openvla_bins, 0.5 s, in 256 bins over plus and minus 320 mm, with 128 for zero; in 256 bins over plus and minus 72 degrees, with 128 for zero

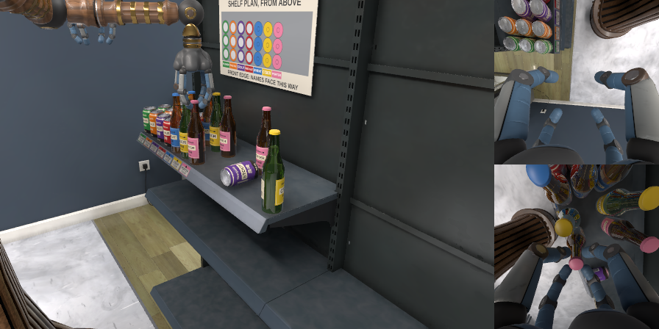R -179 -213 1247, -1 92 38, 89 19 -42, 36, tips 0 -28 179, 28 0 179, 0 28 178, -28 0 178. L -614 -501 1464, -1 93 38, -7 38 -92, 100, tips 0 60 179, 59 0 179, 0 -60 179, -59 0 179. Base. Camera 502, 1 -92 -38

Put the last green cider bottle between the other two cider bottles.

135 103 108 128 122 125 52 128 127 128 129 128 128 128 129 128 127 128 128 128 128 128 128 128 128 130 128 128 128 128 128 128 128 128 128 128 128 128 128 128 128
